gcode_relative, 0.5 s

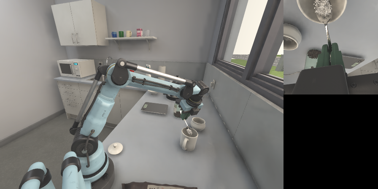R 485 25 1031, 12 38 -92, -98 20 -4, 7. Camera 40 -356 1384, 40 83 -38, 90 -44 0

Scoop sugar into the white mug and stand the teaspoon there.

G91 G1 X-4.8 Y-24.3 Z-3.9 A21.9 B-3.7 C-0.9 S0.0
